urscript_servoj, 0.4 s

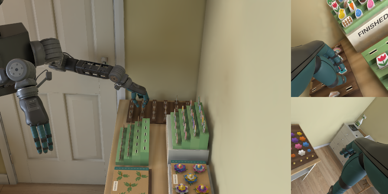R joints 99 6 -76 74 -120 91 -116, 611 69 463, 0 0 -100, 100 0 0, 96, tips 15 -12 123, 21 106 124, 4 106 125, -13 107 122. L joints -56 12 61 123 32 -52 29, 129 676 125, 6 10 -99, -49 -86 -11, 15, tips 15 -32 124, 24 -62 126, 7 -62 126, -10 -40 66. Torso joints 507. Base. Camera 1518 -62 1151, -74 41 -53, 48 88 1
servoj([1.7238, 0.1008, -1.3326, 1.2867, -2.0905, 1.5936, -2.0213]) # right
rq_move(0) # right
set_thumb([0.015, -0.012, 0.123]) # right
set_index([0.021, 0.106, 0.124]) # right
set_middle([0.004, 0.106, 0.125]) # right
set_ring([-0.013, 0.107, 0.122]) # right
servoj([-0.9835, 0.2051, 1.0599, 2.1400, 0.5581, -0.9116, 0.5067]) # left
rq_move(216) # left
set_thumb([0.015, -0.032, 0.124]) # left
set_index([0.024, -0.062, 0.126]) # left
set_middle([0.007, -0.062, 0.126]) # left
set_ring([-0.010, -0.040, 0.066]) # left
set_torso([0.507])
set_base([0.000, 0.000, 0.0000])

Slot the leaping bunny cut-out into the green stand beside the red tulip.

servoj([-0.9735, 0.1718, 1.1405, 1.9393, 0.7719, -0.7747, 0.2042]) # left
set_index([0.024, -0.061, 0.126]) # left
set_middle([0.007, -0.061, 0.126]) # left
set_base([0.000, 0.000, 0.0004])
